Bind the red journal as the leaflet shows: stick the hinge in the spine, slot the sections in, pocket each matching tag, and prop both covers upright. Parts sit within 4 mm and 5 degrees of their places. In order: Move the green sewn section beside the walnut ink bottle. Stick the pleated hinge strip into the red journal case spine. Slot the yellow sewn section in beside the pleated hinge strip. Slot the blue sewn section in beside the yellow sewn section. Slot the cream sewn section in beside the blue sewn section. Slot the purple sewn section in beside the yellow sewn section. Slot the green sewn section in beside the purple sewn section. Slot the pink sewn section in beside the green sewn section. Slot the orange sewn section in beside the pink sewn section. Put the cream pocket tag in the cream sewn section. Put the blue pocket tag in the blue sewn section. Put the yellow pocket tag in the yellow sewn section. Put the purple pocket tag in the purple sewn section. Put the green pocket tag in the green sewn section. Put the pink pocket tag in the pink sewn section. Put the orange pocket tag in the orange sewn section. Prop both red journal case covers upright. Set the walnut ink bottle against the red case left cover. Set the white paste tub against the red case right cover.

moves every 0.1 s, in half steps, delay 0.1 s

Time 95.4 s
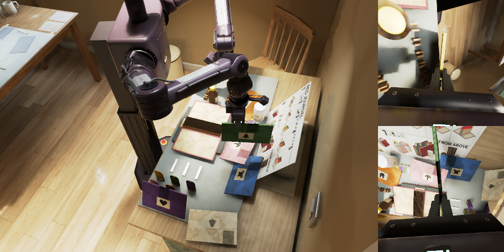C553 R524728422500600501487501401005e458648388 L498765543459584534427447543005e516658574

L501438483480490470500
L496430459484474476500
L492432433490458483500
L490452406495442487500
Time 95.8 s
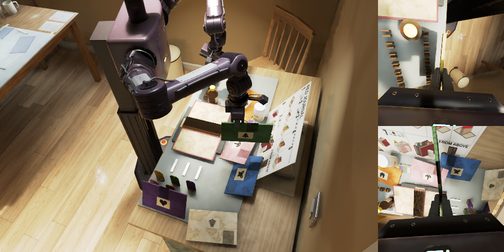C553 R523728422500600501487501401005e458648388 L498752537473595518413468537005e510649588

L488478390495430487500e515510470
L487494383496422485500e522516453
L488498382496420483500
L487500383501420483500
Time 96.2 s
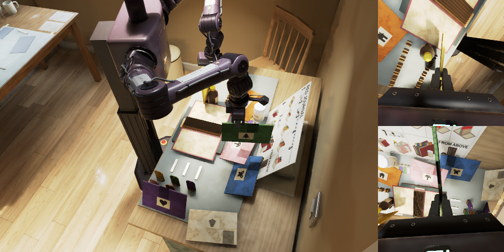C553 R524728422500600501487501401005e458648389 L496747512479598502403479486005e512650582

L486502385503420484500
L486502385505422485500
L488500386506422485500
L490502393508422486500e476498370
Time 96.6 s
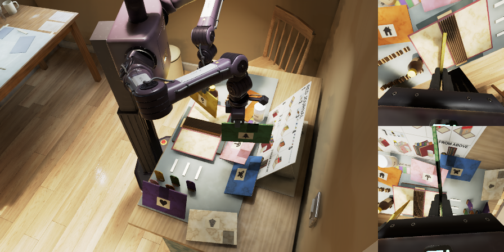C553 R523728422500600501487501401005e458648388 L494747489490599496422490438005e516654560

L488506406509430489500e461486379
L490514441506456492500e471498420
L496520479502482496500e490512463
L500514500
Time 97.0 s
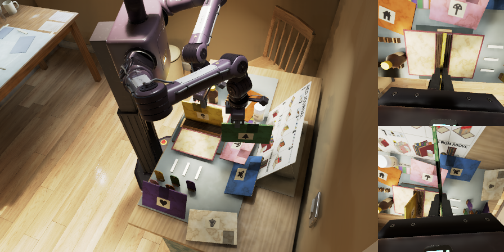C553 R523728421500600501486501401005e458648389 L492750468500600501461501408005e510654536

hold
L500500504500500500500
hold
L496500500
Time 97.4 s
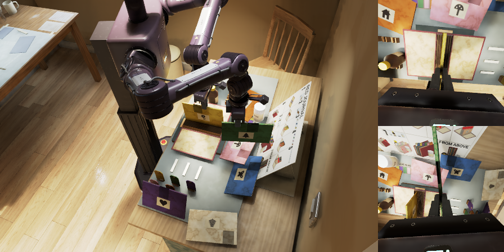C553 R524728422500600501487501401005e458648389 L492751468500600500462500407005e510655535

L497504503
L501510507499500497500
L501516507
L500518504
